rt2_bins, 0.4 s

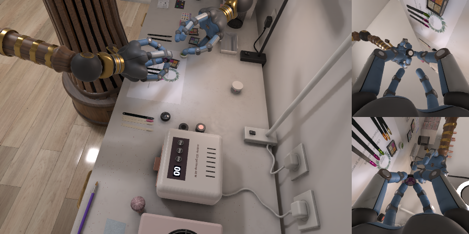R 642 8 881, 1 93 -35, 62 27 74, 30, tips 0 -25 179, 26 0 178, 0 25 178, -25 0 178. L 641 107 900, 0 -96 -29, -1 29 -96, 56, tips 0 38 179, 38 0 178, 0 -38 179, -38 0 179. Camera 1131 -360 1442, -40 38 -84, 61 79 7

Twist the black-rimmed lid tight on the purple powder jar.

0 137 114 113 76 107 144 235 128 128 128 128 128 128 128 128 128 128 128 128 141 138 119 183 135 131 182 128 128 128 128 128 128 128 128 128 128 128 128
